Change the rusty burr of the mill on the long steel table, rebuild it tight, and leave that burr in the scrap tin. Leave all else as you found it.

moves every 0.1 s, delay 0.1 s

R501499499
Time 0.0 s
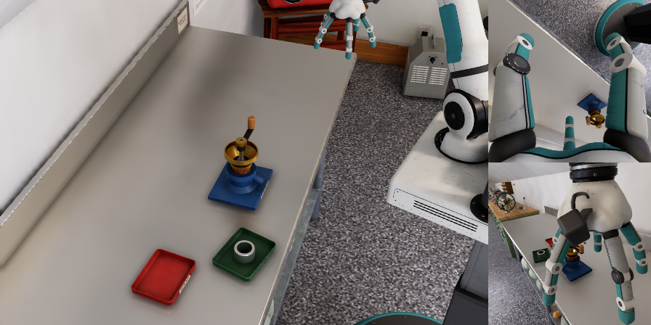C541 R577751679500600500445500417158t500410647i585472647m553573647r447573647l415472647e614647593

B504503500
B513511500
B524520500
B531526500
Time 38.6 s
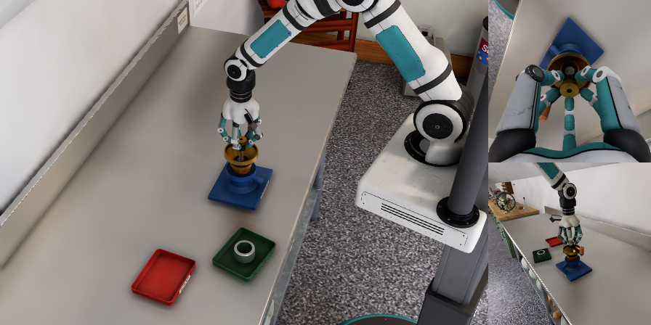C541 R499788603501600500425500566040t500471646i527491646m516523646r483522646l473492646e563653570

R502499500500554501500
R502499500500554500500
R501499501500554500500
R501499501500554500500
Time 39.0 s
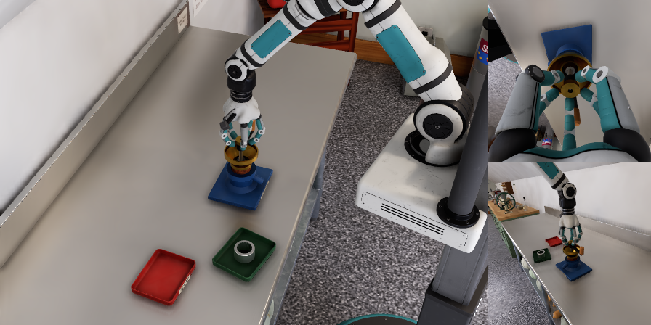C541 R499788603501600500495500600040t500471646i527491646m516523646r483522646l473492646e563653570

R502499500500553501500
R502499500500548501500
R502499500500542500500
R501499500500532500500
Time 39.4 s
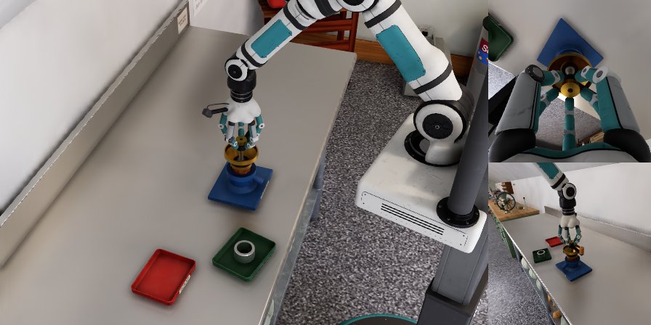C541 R499788603500600500564500577040t500471646i527491646m516523646r483522646l473492646e563653570

R501499500500522500500
R501499500500512500500
hold
hold
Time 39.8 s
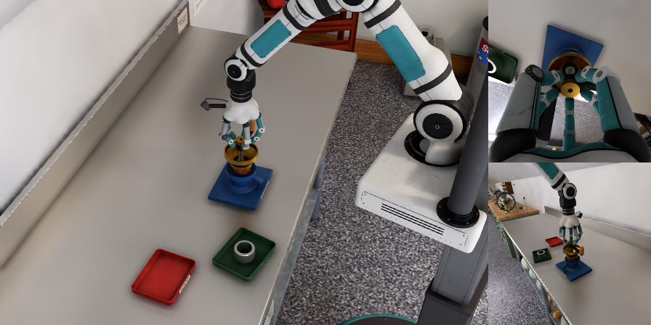C541 R499788603500600500583500556040t500471646i527491646m516523646r483522646l473492646e563653570

R502499501500499500500t500501500i499500500m499499500l501500500
R502499501500497500500t500504500i496501500m497496500r502497500l504501500
R502499500500496501500
R502499500500495501500t500504500i496502500m497496500r502497500l504501500
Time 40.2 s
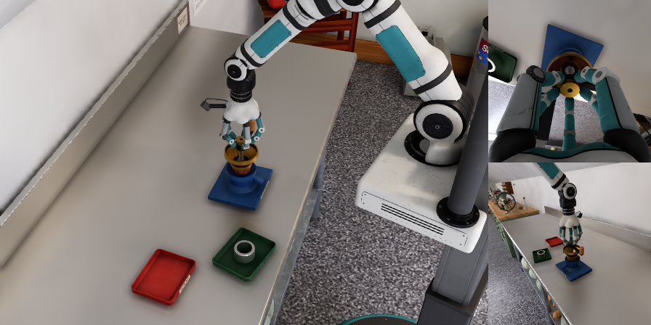C541 R499788603500600500581500558036t500474646i525492646m515521647r484521646l475492646e563653570

R502499500500490500500t500504500i496502500m498497500r503497500l504501500
R501499500500482500500t500499500i499500500m499499499r501500500l501500500
R501499500500468500500t500503498i494502496m496494496r504495497l505502497
R501499500500454500500t500507496i487504493m492488493r507490494l511504494
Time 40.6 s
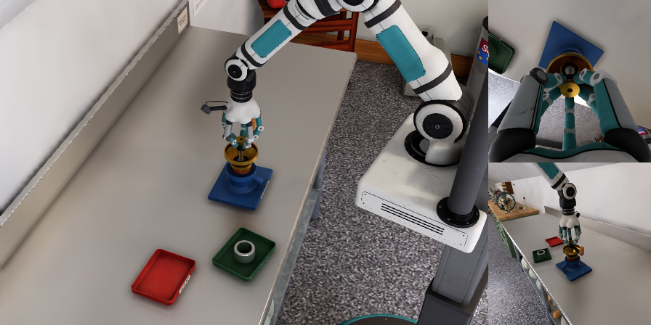C541 R499788603500600500567500574031t500476646i522493647m513519647r487519646l478493646e563653570

R501499500500447500500t500509496i486504493m492486492r508489493l513504493
R501498500500446500500t500509496i485505492m491485491r509489493l514505492
R501498500500446500500t500510495i483505491m491483490r510487491l516505491
R501498500500446500500t500512494i481506489m490481488r511486490l518506489
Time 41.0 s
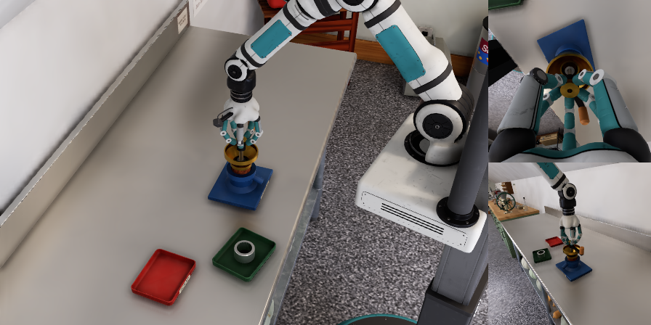C541 R499788603500600500497500600026t500479645i520494645m511518646r488517645l480494645e563653570

R501498500500447500500t500513493i481506488m489481487r512485489l519506488
R502498499500447500500
R502498499500446500500
R502498499500446500500
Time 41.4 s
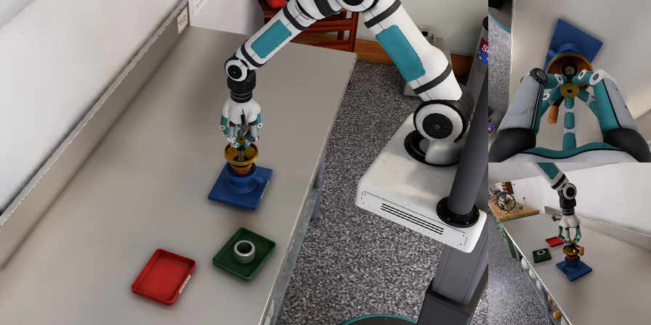C541 R499788603500600500427500568026t500479645i520494645m510518645r487516645l480494645e563653570

R502498499500446500500
R502498500500446500500
R502498500500446500500
R502498499500446500500i481506489m491480488
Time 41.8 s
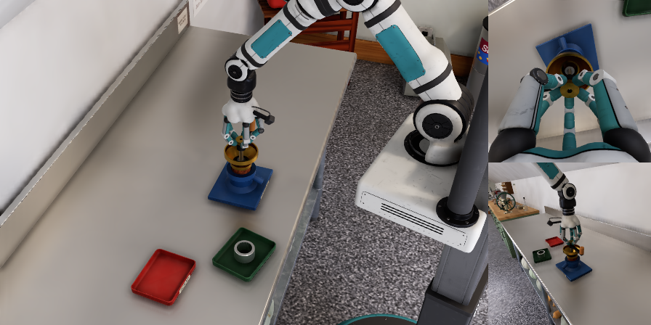C541 R499788603500600500400500495026t500479645i520494645m510518645r487516645l480494645e563653570

R502498500500446500500
R502499500500446499500
R502499500500446499500
R502499500500446500500
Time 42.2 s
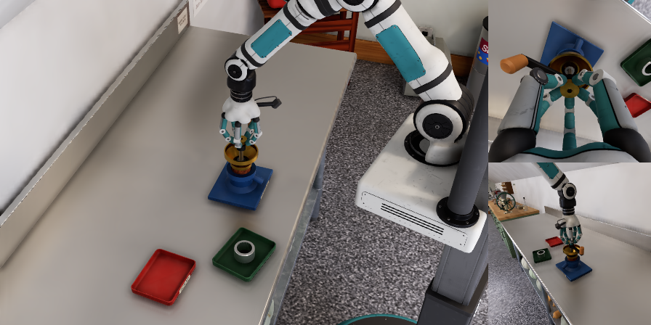C541 R499788603500600500434500425026t500479645i520493645m511518645r488516644l480494644e563653570

R502499500500447500500
R502499500500447500500i481508489m489481488l519505489
R502499500500446500500
R502499500500447500500
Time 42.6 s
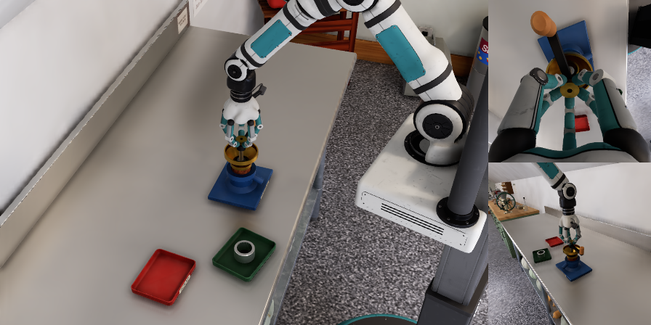C541 R499788603500600500507500400026t500479645i520493645m511517645r488516644l480494644e563653570

R502498500500452500500
R502497500500458500500
R502496500500468500500
R501496500500478500500i481509488r511486490l519505489
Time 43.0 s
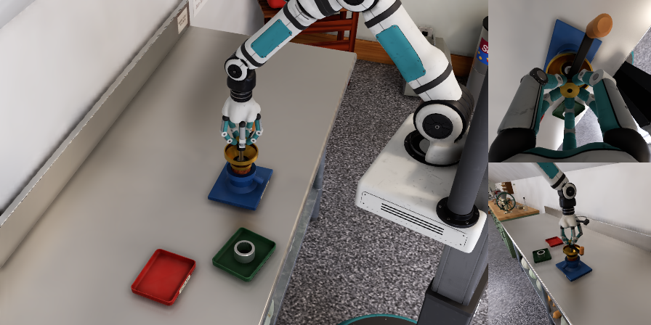C541 R499787603500600500567500426025t500479645i520493645m511517645r488516644l481494644e563653570

R501497500500488500500
Rt500510495i484508491m491484490r509489493l516503492
Rt500508496i487506493m493486492r507492495l512502494
hold
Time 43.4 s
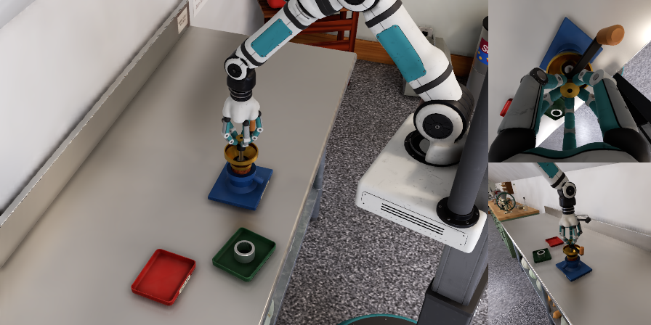C541 R499787603500600500578500437026t500479645i520493645m511518645r488516644l481493645e564653570

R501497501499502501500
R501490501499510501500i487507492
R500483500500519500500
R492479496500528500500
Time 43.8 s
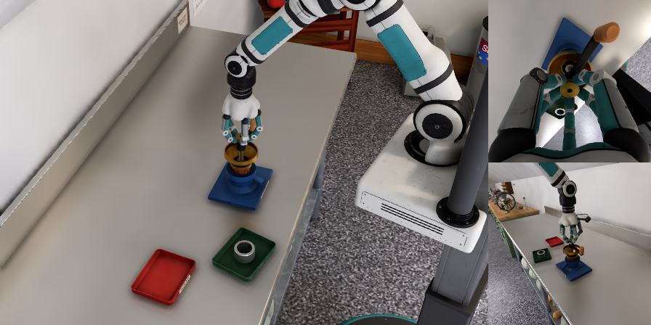C541 R498784603500600500571500430026t500478645i521494645m511518645r488516645l480493645e565652570

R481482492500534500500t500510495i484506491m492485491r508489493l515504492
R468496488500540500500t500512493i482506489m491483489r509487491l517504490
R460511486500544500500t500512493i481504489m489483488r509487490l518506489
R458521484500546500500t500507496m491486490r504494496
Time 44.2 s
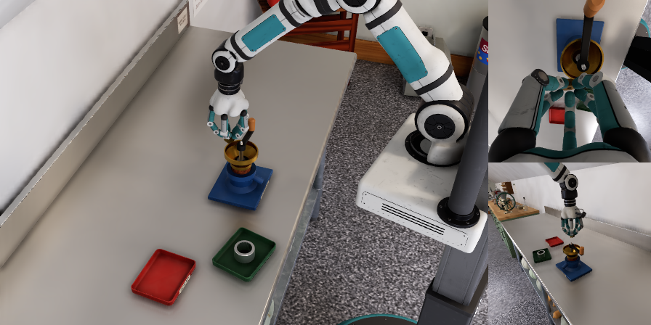C541 R488780599500600500526500403006t500487640i513498641m507509641r495506638l486495642e563652568

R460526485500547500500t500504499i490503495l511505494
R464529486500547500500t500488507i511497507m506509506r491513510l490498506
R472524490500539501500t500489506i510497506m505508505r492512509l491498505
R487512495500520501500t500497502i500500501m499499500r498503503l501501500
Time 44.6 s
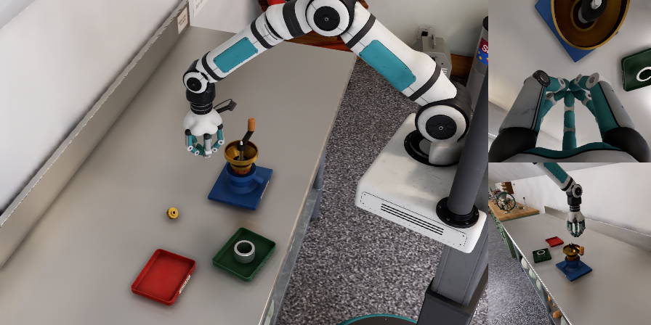C541 R471792593501600500460501408014t500483643i513495643m508511643r492510642l486495643e549666567

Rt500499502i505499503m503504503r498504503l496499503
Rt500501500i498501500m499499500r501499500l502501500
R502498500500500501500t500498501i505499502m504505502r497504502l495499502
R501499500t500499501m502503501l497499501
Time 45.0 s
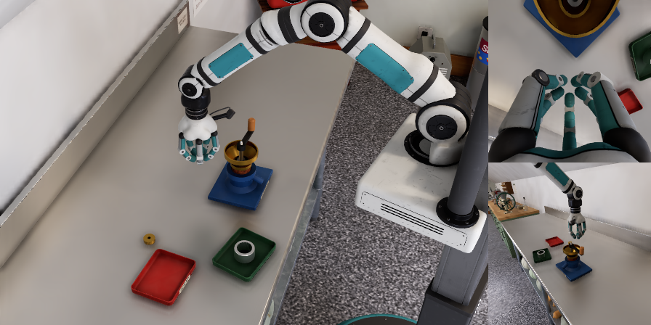C541 R469794592500600500450500413021t500480646i516495645m510514645r490514645l483495645e546669567

hold
Rt500498501i503499501m502502501r499502501l498499501
R502496500500506500500t500495500i505498500m503504500r497504500l495498500
R502493501500514500500t500492500i508497500m505507500r495507500l492497500
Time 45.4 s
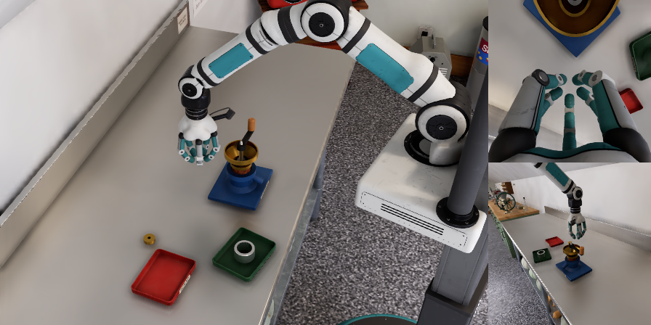C541 R469794592500600500450500414027t500478647i520494647m512517646r487517646l480493647e546669566

R504490502500522500500t500490500i510497500m506509500r494509500l490497500
R506487503500527500500t500489500i511496501m507510501r493510501l489496501
R509485504500531501500t500489500i511496501m507510501r493510501l489496501
R513485505500535500500t500489500i511496500m507509500r493509500l489496500
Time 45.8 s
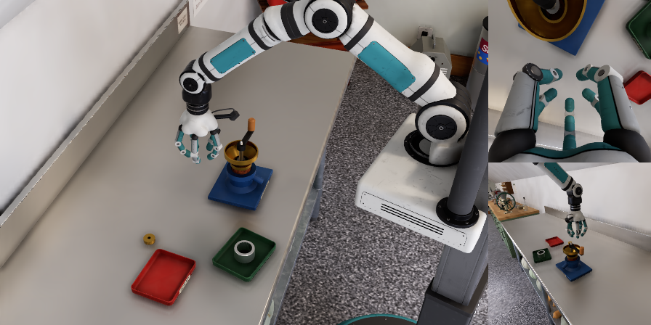C541 R470790593500600500423500436052t500466647i531490647m519527647r480527647l469490647e548667566

R515484507500538500500t500492500i509497500m505507500r495507500l491497500
R517485507500541500500
R518486508500543500500
R519487509500545500500m501501500
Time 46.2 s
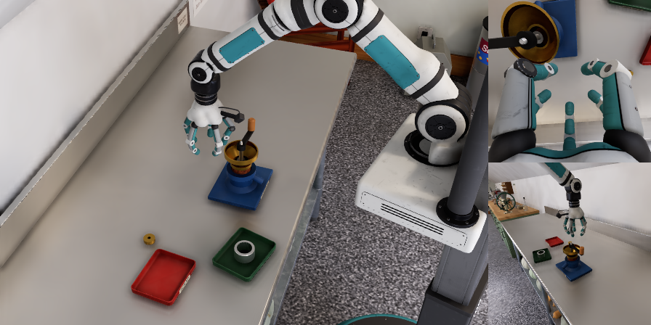C541 R476784595500600500401500488071t500456647i541486647m525535647r475535647l459486647e553661567

R519488509500546500500
R519489509500546500500
R519490509500546500500
R520491509500546500500
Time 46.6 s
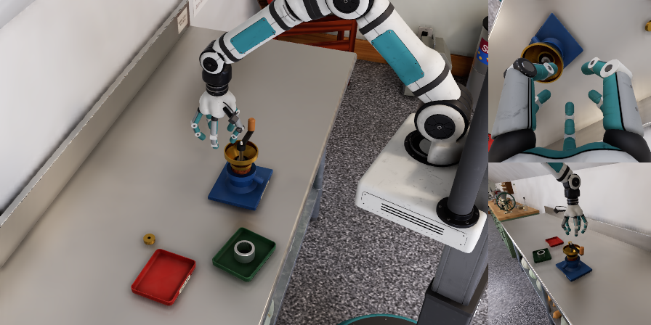C541 R484779599500600501416500553072t500456647i542486647m526536647r474535647l458486647e559656567

R521491509500545500500
R521492510500544500500
R521494510500541500500
R520495509500539500500
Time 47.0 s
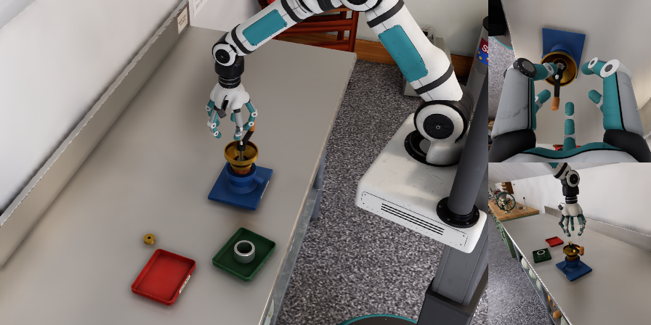C541 R492776603500600500466500594072t500456647i542486647m526536647r474535647l458486647e564651568

R518496508500535500500
R516498507500532500500
R512501505500527500500
R508503503500522500500
